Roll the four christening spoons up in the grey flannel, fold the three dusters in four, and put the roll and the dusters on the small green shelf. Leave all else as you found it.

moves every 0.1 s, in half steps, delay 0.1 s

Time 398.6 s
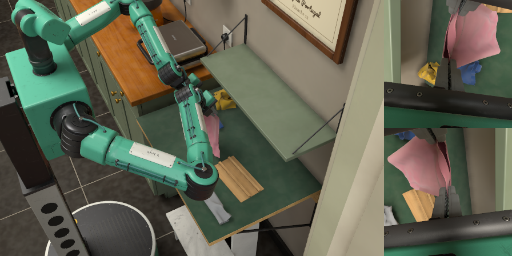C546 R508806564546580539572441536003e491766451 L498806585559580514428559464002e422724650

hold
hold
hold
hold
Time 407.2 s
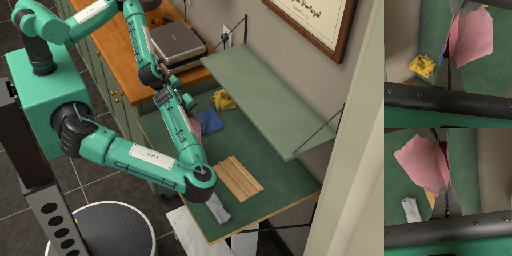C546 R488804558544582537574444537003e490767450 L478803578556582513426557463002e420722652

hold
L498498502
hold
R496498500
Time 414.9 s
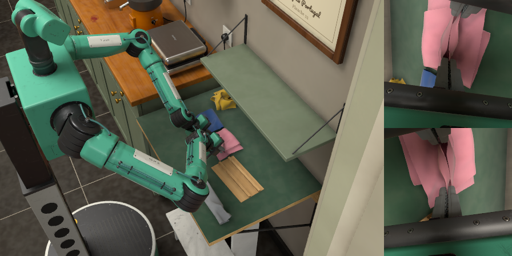C546 R516867566549577540570437535003e483792458 L506866586562577516431563465002e426770639

R488514494 L490508494
R490512496500500502500 L492506498
R494508498 L494504500
R496506500
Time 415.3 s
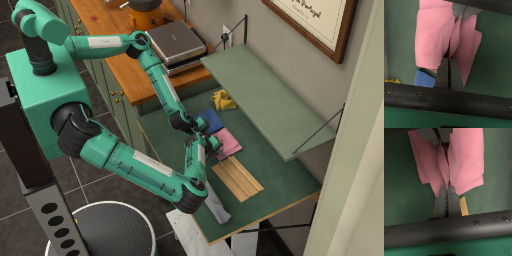C546 R514870565548578540571438535003e482793457 L504868585561577515430562465002e426771639

R496506500 L496500500
R498504500
hold
hold
hold
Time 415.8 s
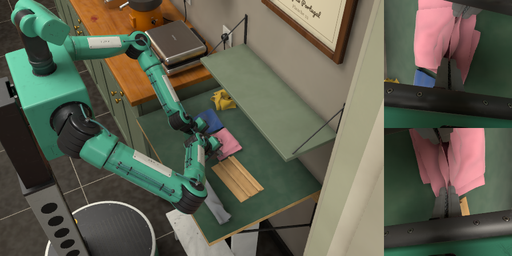C546 R514871565549578540570438535003e481794457 L504868585561577515430562465002e426772639

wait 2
R496502502 L496498502
R494500504 L494498504
R490500506 L492498506e502494500
R488500508 L488498506
R486500510 L486496506
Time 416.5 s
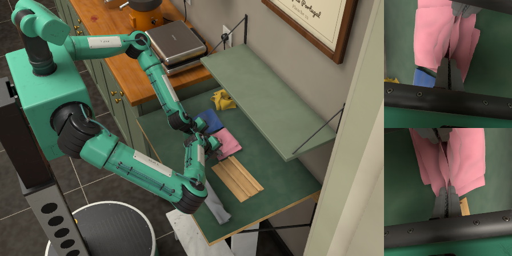C546 R513871565549578540571438535003e481794458 L503868586561577515430562465002e426771639

R486500510 L486498508
R486500510 L488498508
R486500508 L488498508
R488500508 L488498508
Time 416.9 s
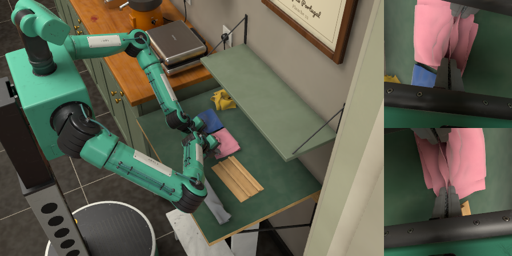C546 R511871567549578540570438535003e481795459 L500868587562577515430562465002e425771641

R488500508 L486498508
R486500510 L486498508
R486500510 L488498508
hold
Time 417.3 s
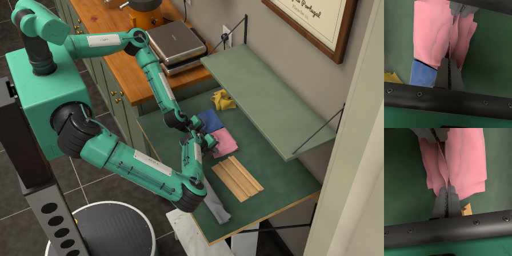C546 R509871569549578540571438535003e481796460 L498868589562577515430562465002e423771643

L496498502500500502500
hold
hold
R496496500500500500510 L498498500500500498510
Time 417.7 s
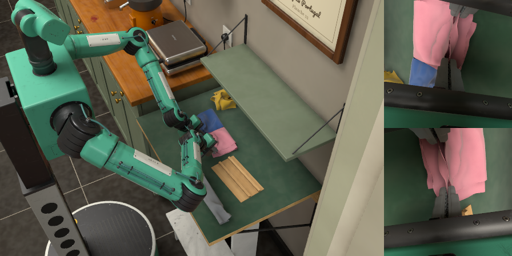C546 R508871569548578540571438535003e481796461 L497868589561578515430562465002e423770644

R496492500500500500511 L498498500500500498512
R498492500
R498494500 L496496500
R496494500
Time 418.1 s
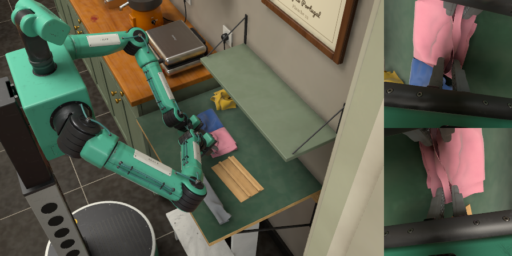C546 R508870569548578540571438535014e481796461 L497868589561577515430562465014e423771644

R494494498 L494498500
R490494496 L490498498
R488494496e504494500 L486498496
R486496496 L484498494
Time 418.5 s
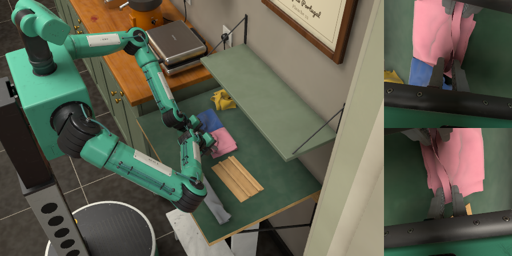C546 R507869569548578540571438535014e481795460 L496868589561577515430562465014e423771644

R484496494 L482498492
R480496490 L480496492
R476494487 L478494490
R474494487 L474494487e502494500
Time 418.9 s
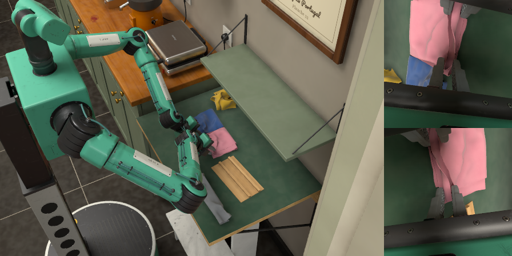C546 R504869567548578540571438535014e481795458 L493868587561577515430562465014e422771645

R474490489500500500504 L474492489500500500503e502494500
R474480489 L474482487
R474466489500500500506 L472470487500500500503
R472448487 L470452487
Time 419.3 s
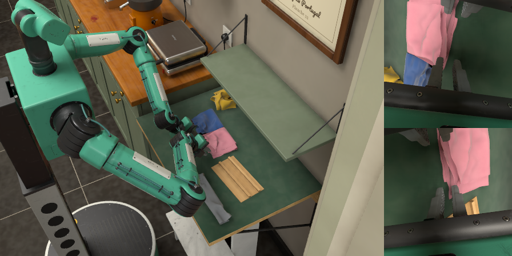C546 R499866564548578540571439535014e480795455 L488866584561577515430562465017e422770646

R472442487 L472444487
R482462492 L482462494
R492486498 L492486498
hold
